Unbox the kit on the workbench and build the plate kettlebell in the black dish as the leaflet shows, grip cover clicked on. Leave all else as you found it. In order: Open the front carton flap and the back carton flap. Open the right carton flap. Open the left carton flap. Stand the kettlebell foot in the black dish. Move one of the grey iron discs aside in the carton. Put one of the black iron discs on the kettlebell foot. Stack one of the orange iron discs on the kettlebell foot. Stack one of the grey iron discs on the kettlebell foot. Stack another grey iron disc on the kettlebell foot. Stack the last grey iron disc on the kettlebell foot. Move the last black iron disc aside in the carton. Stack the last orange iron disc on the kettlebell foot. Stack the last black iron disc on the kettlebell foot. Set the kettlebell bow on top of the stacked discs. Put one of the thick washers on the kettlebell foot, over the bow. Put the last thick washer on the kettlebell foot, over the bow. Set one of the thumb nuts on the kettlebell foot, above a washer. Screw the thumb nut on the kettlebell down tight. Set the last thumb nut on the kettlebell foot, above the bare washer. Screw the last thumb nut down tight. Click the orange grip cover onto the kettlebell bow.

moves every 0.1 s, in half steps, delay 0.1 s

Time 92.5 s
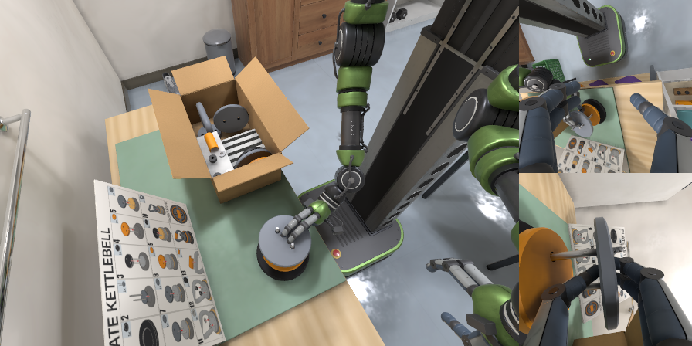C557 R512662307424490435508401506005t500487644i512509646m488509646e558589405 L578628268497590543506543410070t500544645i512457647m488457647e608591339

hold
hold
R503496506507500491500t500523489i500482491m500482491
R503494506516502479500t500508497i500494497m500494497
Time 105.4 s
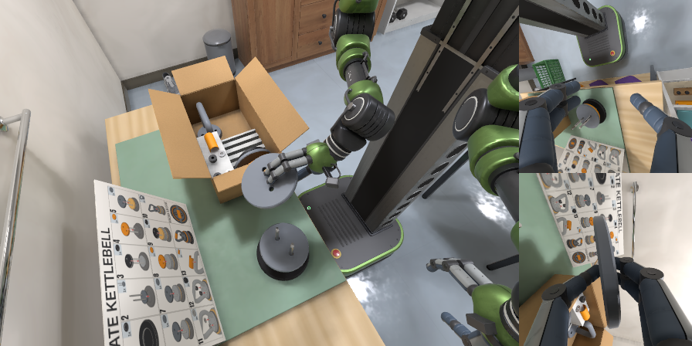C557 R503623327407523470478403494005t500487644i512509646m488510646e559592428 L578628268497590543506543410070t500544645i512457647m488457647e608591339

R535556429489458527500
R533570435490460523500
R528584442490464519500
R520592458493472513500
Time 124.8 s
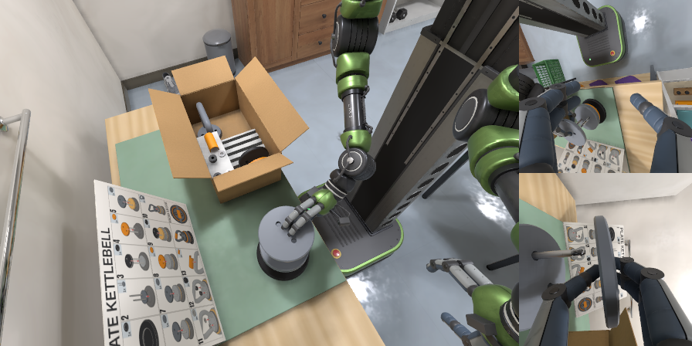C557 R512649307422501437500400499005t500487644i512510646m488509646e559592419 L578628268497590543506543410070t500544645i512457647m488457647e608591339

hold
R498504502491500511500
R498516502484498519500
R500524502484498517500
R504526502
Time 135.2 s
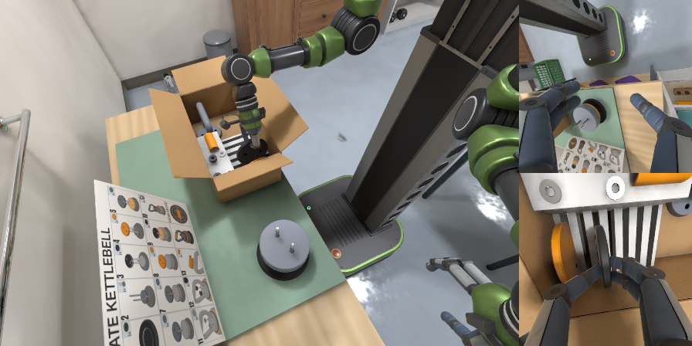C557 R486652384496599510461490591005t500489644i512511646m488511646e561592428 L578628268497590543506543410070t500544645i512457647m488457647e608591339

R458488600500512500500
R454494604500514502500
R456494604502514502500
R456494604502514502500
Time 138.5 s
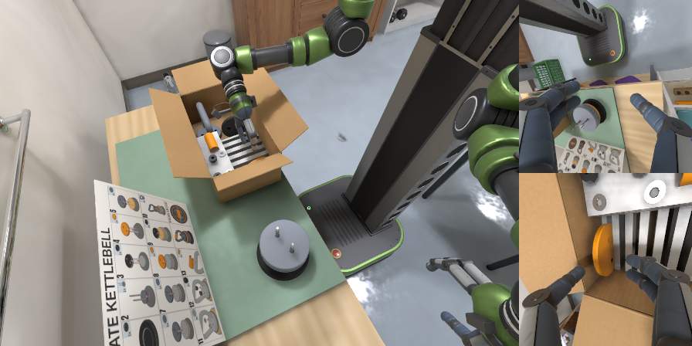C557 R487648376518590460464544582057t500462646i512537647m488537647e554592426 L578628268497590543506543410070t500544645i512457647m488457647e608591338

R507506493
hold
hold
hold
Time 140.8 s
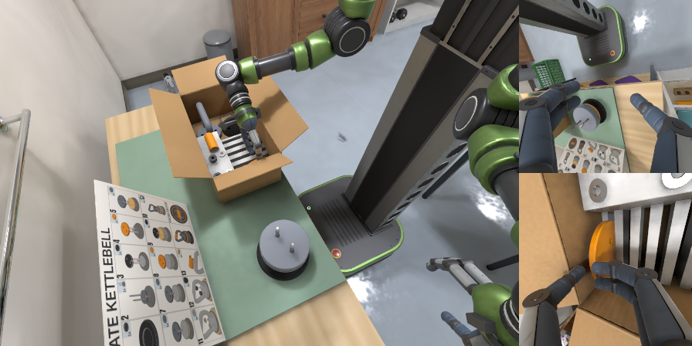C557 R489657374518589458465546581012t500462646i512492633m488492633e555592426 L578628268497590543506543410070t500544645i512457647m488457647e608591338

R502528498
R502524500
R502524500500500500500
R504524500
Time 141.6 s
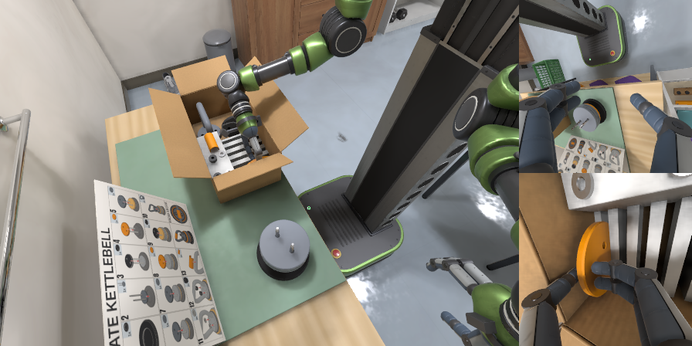C557 R489664374518588457465547581013t500462646i512492633m488492633e552592426 L578628268497590543506543410070t500544645i512457647m488457647e608591338

hold
Rt500519500
Rt500520500
Rt500519499
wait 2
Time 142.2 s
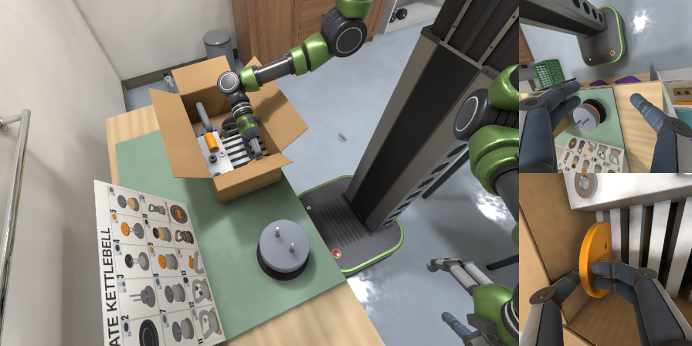C557 R490663373518589457465546581006t500468647i512492633m488492633e552592426 L578628268497590543506543410070t500544645i512457647m488457647e608591338

Rm500499499
Ri500498499m500498498
Rm500498497
Rm500497497
Ri500497499
hold
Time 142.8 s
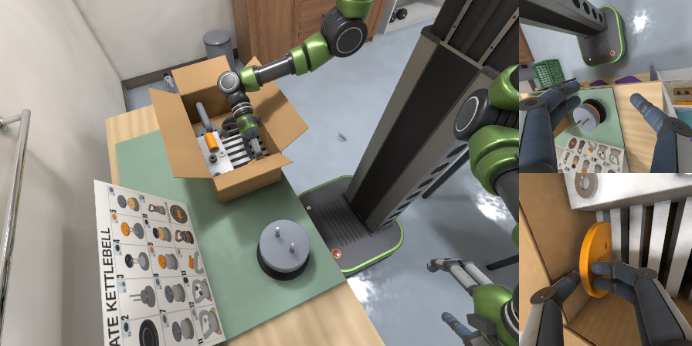C557 R489663373518589457465546581006t500468647i512492633m488491632e552592426 L578628268497590543506543410070t500544645i512457647m488457647e608591338

hold
R502504502i500500499m500501502
R502504500m500501503
R502504498m500502504
hold
Ri500498498m500498500
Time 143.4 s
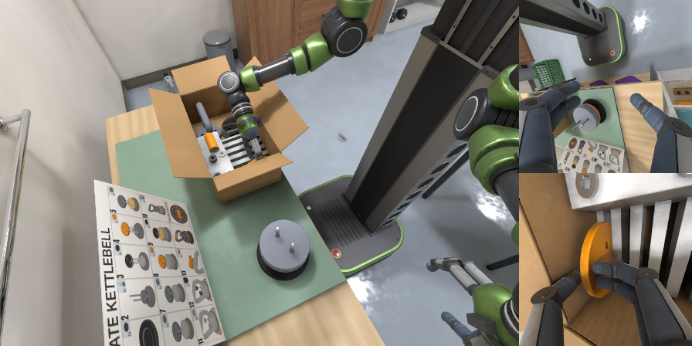C557 R490663373518589457465546581007t500470647i512493633m488494635e552592426 L578628268497590543506543410070t500544645i512457647m488457647e608591338

Ri500496498m500496497
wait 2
Rt500523497i500497500m500496495
Ri500496500m500494493
Ri500495499m500493492
Ri500492497m500491491
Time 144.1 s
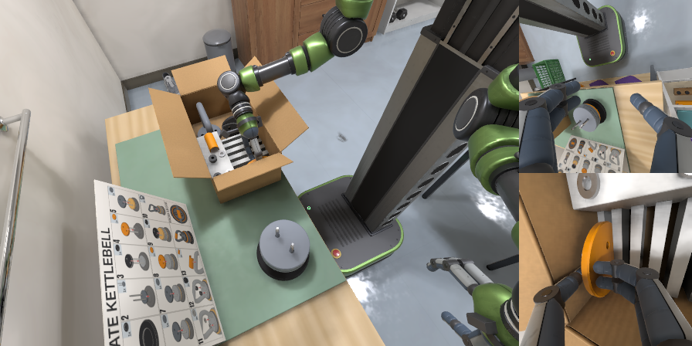C557 R490663372518589457465546581006t500471649i512494634m488494634e553592426 L578628268497590543506543410070t500544645i512457647m488457647e608591338

Ri500490495m500489491
Ri500488493m500488492
Ri500487491m500488494
hold
Ri500498497m500500502
Ri500497496m500500503
Ri500497494m500500504
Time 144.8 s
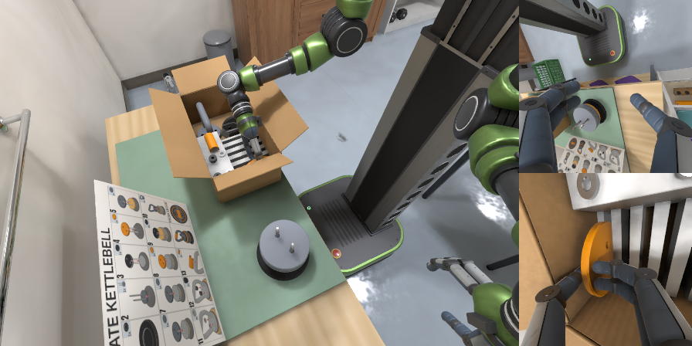C557 R489663373518589457464546581005t500470650i512493635m488492632e552592426 L578628268497590543506543410070t500544645i512457647m488457647e608591338

Ri500494493m500498503
Ri500492492m500494500
R502510504i500489493m500490495
Rt500528492i500487494m500487491
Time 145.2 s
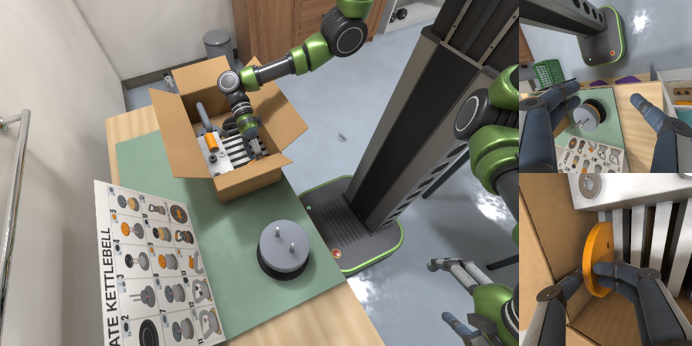C557 R490663372518589457464546581005t500472649i512494632m488495637e552592426 L578628268497590543506543410070t500544645i512457647m488457647e608591338

Rt500530491i500488497m500486488
Ri500489499
Ri500489499m500486488
Ri500489499m500487487
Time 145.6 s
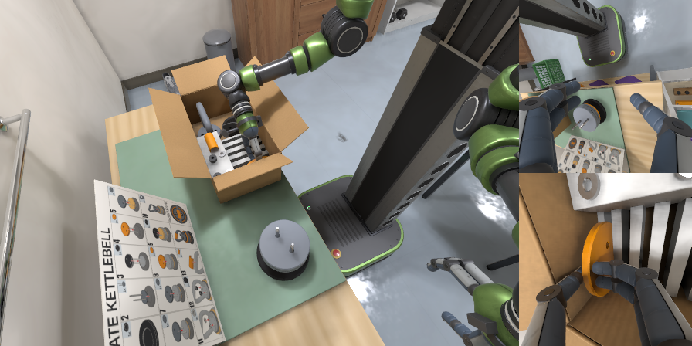C557 R489663373517589458465546581005t500471650i512492633m488493635e553592426 L578628268497590543506543410070t500544645i512457647m488457647e608591338

Rm500487487
Ri500489496m500487487
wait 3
R504500500
R504492500
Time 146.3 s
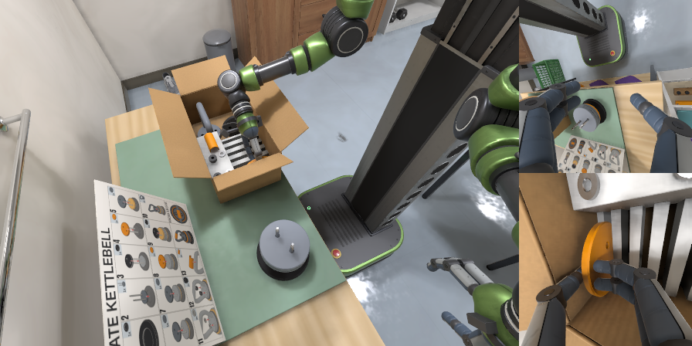C557 R489663373517589458464546582005t500471650i512493637m488492631e553592426 L578628268497590543506543410070t500544645i512457647m488457647e608591338

R504480500500500498500
R504470502502500500500
R502460502504500500500
R502448504504500502500
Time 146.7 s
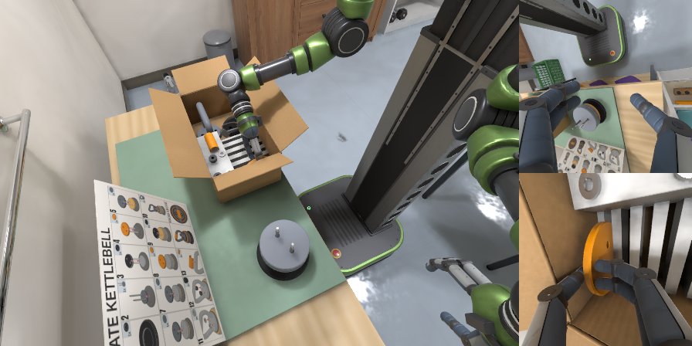C557 R490662372517590460465544583005t500473650i512495639m488494632e554592426 L577628268498590543506543410070t500544645i512457647m488457647e608591338

R499442506506500503500i500496494m500497500
R499442506510500505500i500497495m500494500
R497444506510500505500i500497494m500490498
R495446508510500505500i500492492m500485493
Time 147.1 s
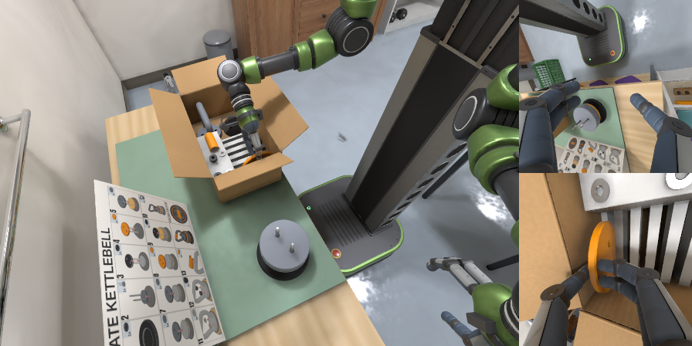C557 R490655373515592464464539585005t500477650i512499639m488499637e557592426 L578627268497590543506543410070t500544645i512457647m488457647e608591339

R495458510m500482488
Rt500517493m500487490
hold
hold
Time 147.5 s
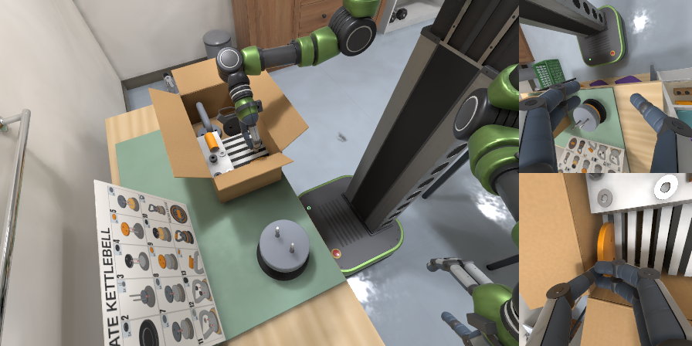C557 R489648374513594468463534586000t500490645i512495634m488492636e559592427 L578628268497590543506543410070t500544645i512457647m488457647e608591338

hold
hold
R496508500488500495500t500492500i500517510m500523511
R490514499479500490500t500483500i500525511m500533511
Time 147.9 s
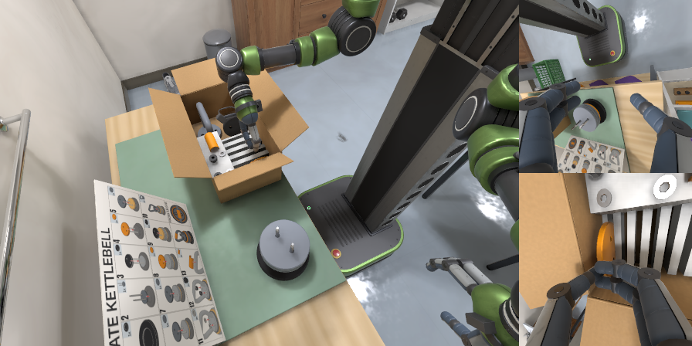C557 R489648374514594468463535586000t500491645i512495634m488492636e558592427 L577628268497590543506543410070t500544645i512457647m488457647e608591338

R488514499479500490500t500476500i500529511m500537510
R492508499486500495500t500477500i500530505m500530503
R498502502t500486500
Rm500509500
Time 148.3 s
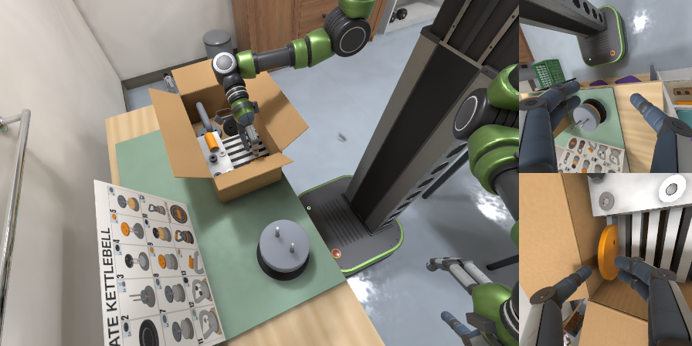C557 R487650373518589459465545582041t500469646i512525646m488528647e555592426 L577628268497590543506543410070t500544645i512457647m488457647e608591338

hold
hold
Ri500485501m500485501
Ri500479496m500479496
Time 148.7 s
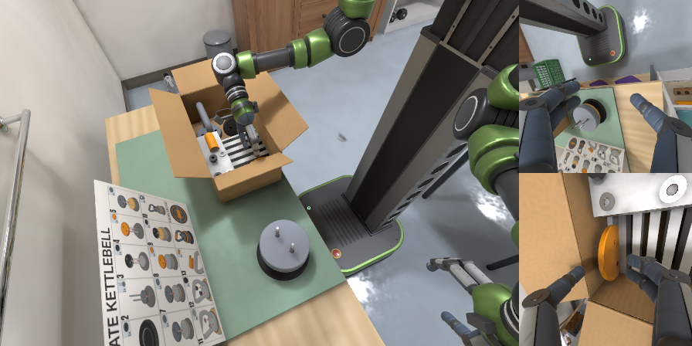C557 R487650373518589458465545582057t500462646i512537647m488536646e555592426 L578628268497590543506543410070t500544645i512457647m488457647e608591339

Ri500477494m500478494
Ri500478492m500478492
Ri500481492m500481492
Ri500483493m500483493
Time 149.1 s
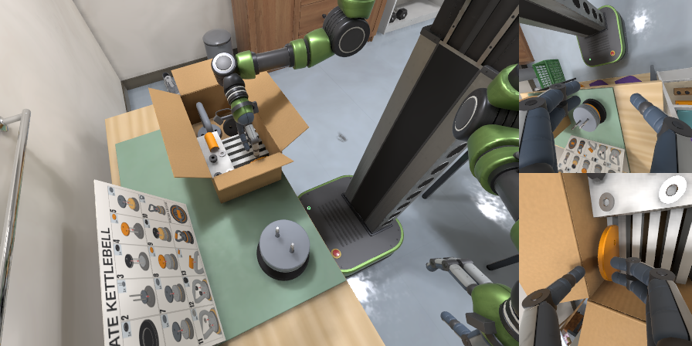C557 R487650373518589459465545582033t500462646i512512642m488512641e555592426 L578628268497590543506543410070t500544645i512457647m488457647e608591338

Ri500486494m500486494
Ri500491496
hold
hold
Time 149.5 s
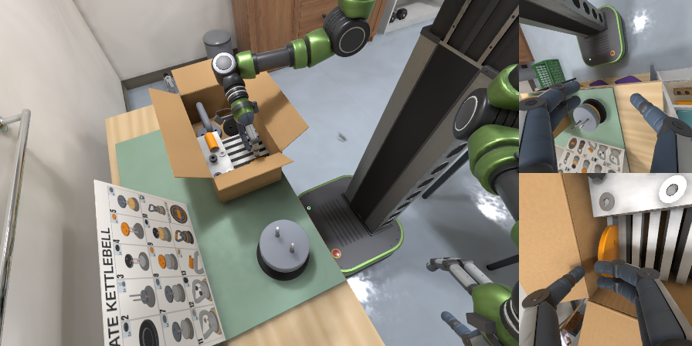C557 R487650373518589459465545582014t500462646i512494634m488494634e555592426 L578628268497590543506543410070t500544645i512457647m488457647e608591338

R510518505498500500500
R515536508
R517546508
R512544505498500500500
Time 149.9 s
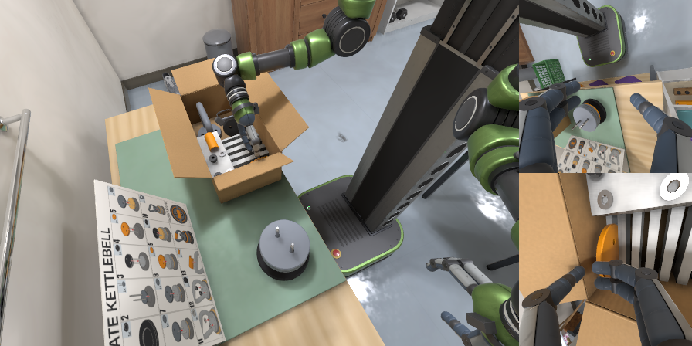C557 R488652374518589458465546582013t500462646i512492633m488492633e555592426 L578628268497590543506543410070t500544645i512457647m488457647e608591338

R506538501
R504532498
R502528498
R502526500
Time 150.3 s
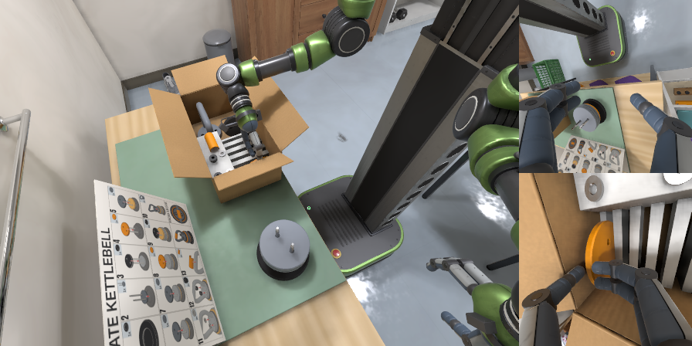C557 R489659374518588457465547581013t500462646i512492633m488492633e554592426 L578628268497590543506543410070t500544645i512457647m488457647e608591338

R502526500
R502524500
hold
R504510500
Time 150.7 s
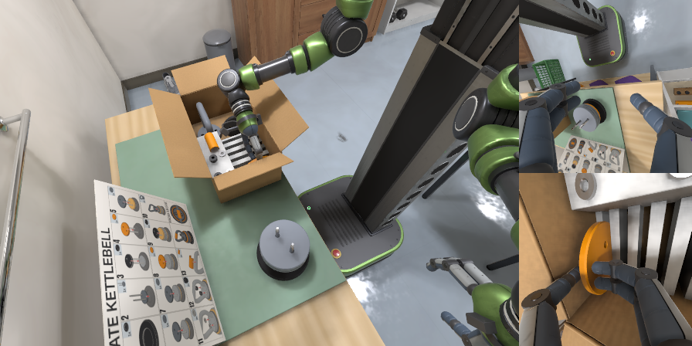C557 R489663374518588457465547581013t500462645i512492633m488492633e553592426 L578628268497590543506543410070t500544645i512457647m488457647e608591338

hold
hold
hold
Rt500509500
Rt500520500
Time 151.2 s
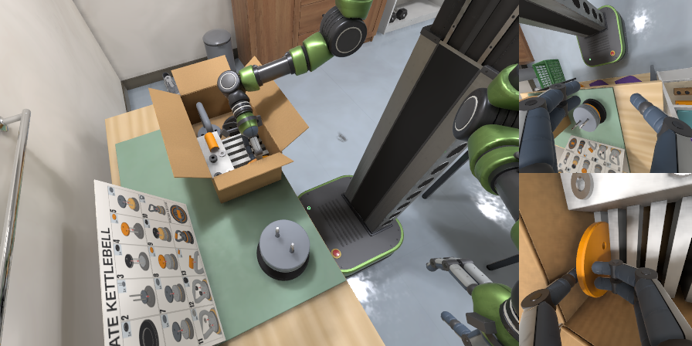C557 R489664374518588457465547581013t500462645i512492633m488492633e552592426 L578628268497590543506543410070t500544645i512457647m488457647e608591338

hold
Rt500517499
hold
Ri500499499m500498499
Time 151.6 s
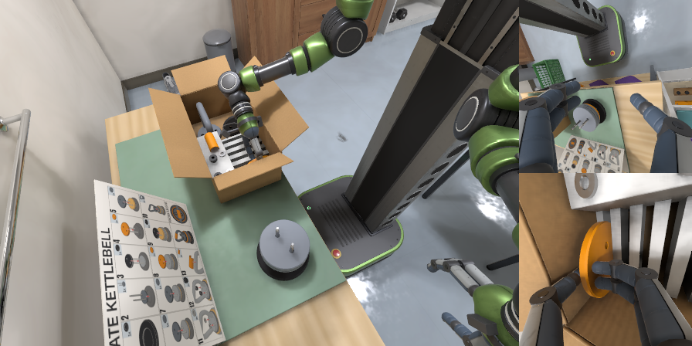C557 R490664373518588457465547581007t500469647i512493633m488493634e553592426 L578628268497590543506543410070t500544645i512457647m488457647e608591338

Ri500498498m500497498
Ri500497498m500497497
Ri500496498m500496497
Rm500495497
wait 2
R502504504
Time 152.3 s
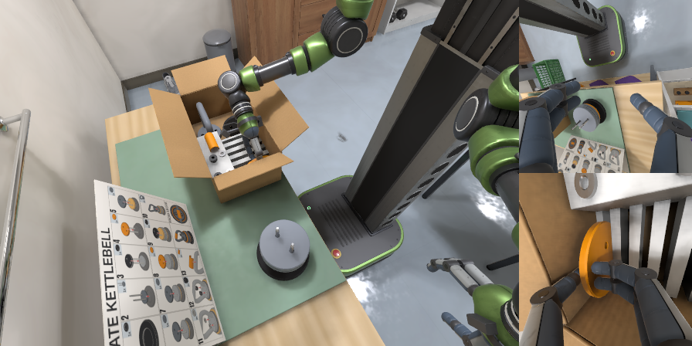C557 R490664373518589457465547581006t500468648i512491633m488491633e553592426 L578628268497590543506543410070t500544645i512457647m488457647e608591338

R502504500
Ri500501500m500501500
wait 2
Ri500499499m500499500
Ri500498499m500498500
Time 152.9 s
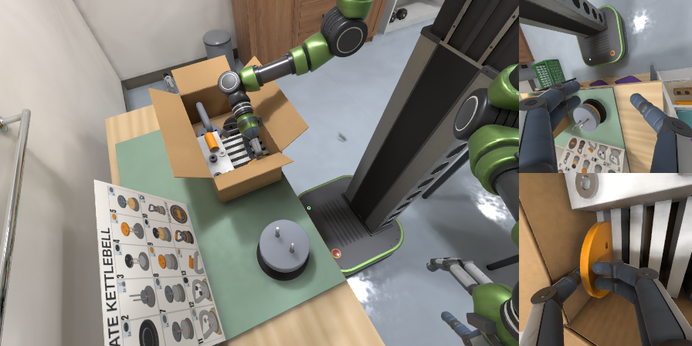C557 R490663373518588457465547581006t500470647i512493633m488493633e553592426 L578628268497590543506543410070t500544645i512457647m488457647e608591338

Ri500496499m500496500
Rt500523497i500495498m500495499
Ri500494498m500494499
R502506502i500493497m500493498
Ri500492495m500492495
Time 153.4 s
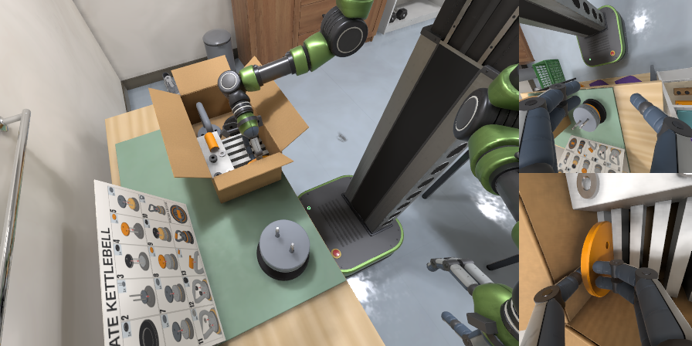C557 R490663373518588457464547581006t500470649i512493635m488493635e553592426 L578628268497590543506543410070t500544645i512457647m488457647e608591338

Ri500491493m500491493
Ri500490491m500490491
Ri500490490m500489490
hold
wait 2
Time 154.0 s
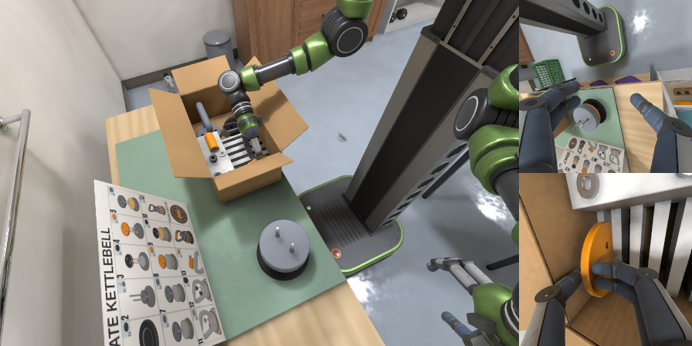C557 R490663373518588457464547581005t500470649i512492632m488492633e553592426 L578628268497590543506543410070t500544645i512457647m488457647e608591338

Rt500527493i500499501m500498499
Rt500529492i500499502
Ri500499503m500497499
Ri500497502m500495497
Ri500494500m500493497
Ri500491496m500491496
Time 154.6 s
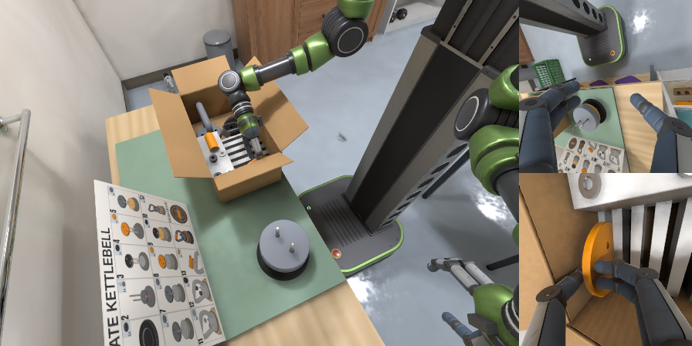C557 R490663373518589457464546581005t500472649i512495636m488494634e553592426 L578628268497590543506543410070t500544645i512457647m488457647e608591338

Ri500489492m500489495
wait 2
R502500502i500495494m500497499
R502490502i500495493m500496498
R502480502502500500500i500494492m500494497
R502472504502500500500i500491490m500491495
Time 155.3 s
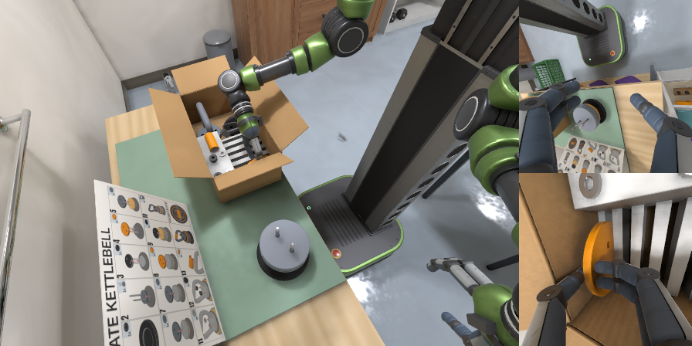C557 R490662373518589458464546582005t500473649i512495634m488495634e553592426 L578628268497590543506543410070t500544645i512457647m488457647e608591338

R499460506504500502500i500487489m500487493
R499450508506500503500i500485490m500485492
R497440508508500505500
R497438508510500505500
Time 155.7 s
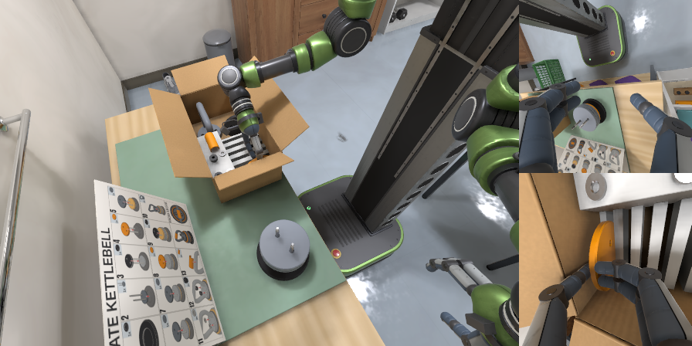C557 R490659373517591462464541583004t500474650i512495633m488496637e556592426 L577628268497590543506543410070t500544645i512457647m488457647e608591339

R495438510510502505500i500502503m500493493
R497452508510502505500t500514495m500502499
R498466504m500502500
R500482502504500502500
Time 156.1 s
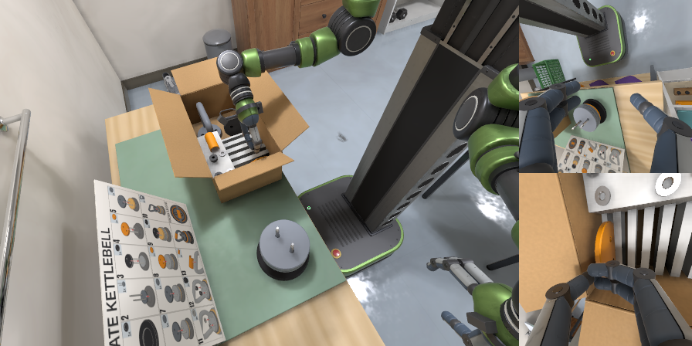C557 R489649374514593467463536586000t500490645i512488629m488492633e558592427 L578628268497590543506543410070t500544645i512457647m488457647e608591339

Ri500503504
hold
hold
R494506499488500495500t500491500i500525515m500521511
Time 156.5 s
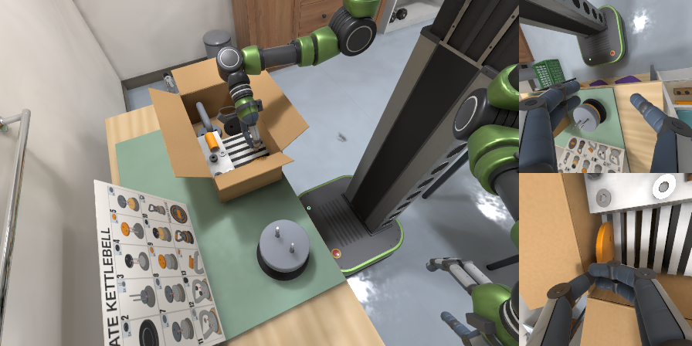C557 R489648374513594468463534586000t500491645i512489629m488493633e559592427 L578628268497590543506543410070t500544645i512457647m488457647e608591338

R488514499477500490500t500483500i500528515m500529512
R488514499477500490500t500476500i500538513m500535511
Rt500478500i500532506m500529505
Rt500486500
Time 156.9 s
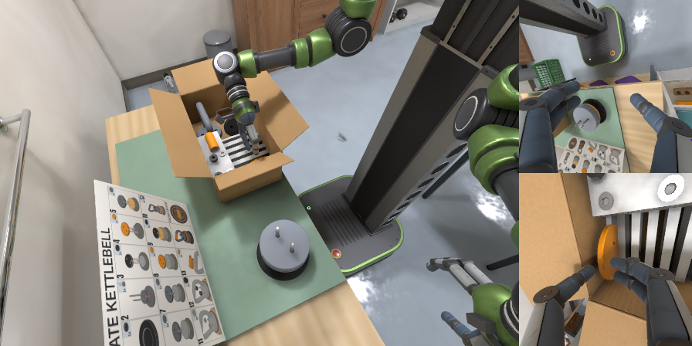C557 R488650374518590459465544582032t500472646i512520644m488523645e556592426 L578628268497590543506543410070t500544645i512457647m488457647e608591338

Ri500512502m500510501
hold
hold
Ri500485500m500485500
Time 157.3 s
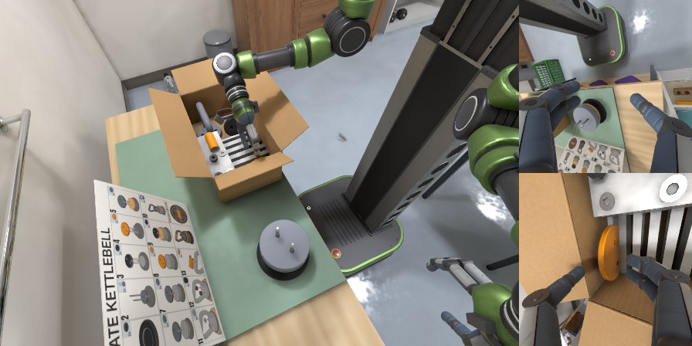C557 R488650374518589458465546582057t500463646i512536647m488536647e555592426 L578628268497590543506543410070t500544645i512457647m488457647e608591339

Ri500479496m500479496
Ri500478494m500478494
Ri500478492m500478492
Ri500481492m500481492
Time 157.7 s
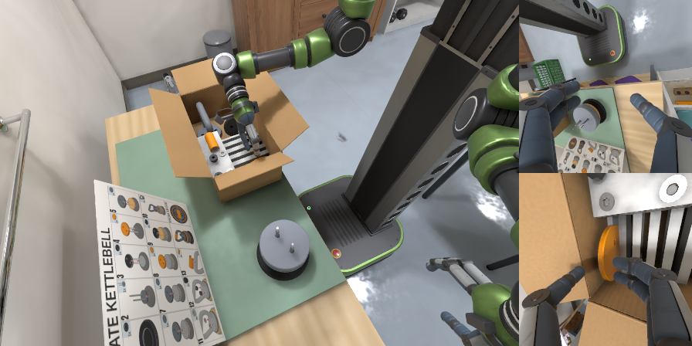C557 R488650374518589458465546582035t500462646i512515642m488515643e555592426 L577628268497590543506543410070t500544645i512457647m488457647e608591338

Ri500483493m500483493
Ri500486494m500486494
hold
hold
